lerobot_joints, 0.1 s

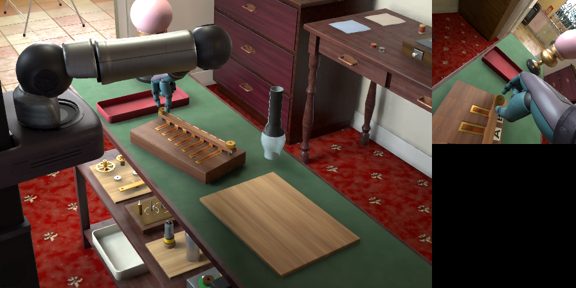R joints 19 86 67 88 -60 36 -41, 498 290 92, 0 -2 -100, -4 100 -2, 19, tips 15 23 125, 15 70 126, 7 44 67, -10 41 59, -21 39 54. Torso joints 802. Base. Camera -312 -1161 940, 49 71 -51, 83 -56 2
{"j1.pos": 19.3, "j2.pos": 86.4, "j3.pos": 66.7, "j4.pos": 88.0, "j5.pos": -60.3, "j6.pos": 36.3, "j7.pos": -41.5, "grip.pos": 20, "thumb_x.pos": 14.6, "thumb_y.pos": 23.1, "thumb_z.pos": 124.7, "index_x.pos": 15.1, "index_y.pos": 70.0, "index_z.pos": 125.6, "middle_x.pos": 6.8, "middle_y.pos": 43.7, "middle_z.pos": 67.5, "ring_x.pos": -9.9, "ring_y.pos": 41.1, "ring_z.pos": 59.1, "little_x.pos": -21.4, "little_y.pos": 39.3, "little_z.pos": 53.6, "t1.pos": 802.3, "forward.pos": 0.0, "left.pos": 0.0, "turn_left.pos": 0.0}

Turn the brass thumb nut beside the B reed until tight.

{"j1.pos": 14.3, "j2.pos": 93.7, "j3.pos": 75.5, "j4.pos": 74.0, "j5.pos": -52.9, "j6.pos": 62.5, "j7.pos": -76.9, "grip.pos": 20, "thumb_x.pos": 14.8, "thumb_y.pos": 22.7, "thumb_z.pos": 124.7, "index_x.pos": 15.1, "index_y.pos": 70.4, "index_z.pos": 125.7, "middle_x.pos": 5.8, "middle_y.pos": 43.7, "middle_z.pos": 73.5, "ring_x.pos": -9.9, "ring_y.pos": 40.3, "ring_z.pos": 64.5, "little_x.pos": -20.9, "little_y.pos": 39.6, "little_z.pos": 55.9, "t1.pos": 802.4, "forward.pos": -0.1, "left.pos": 0.1, "turn_left.pos": 0.0}
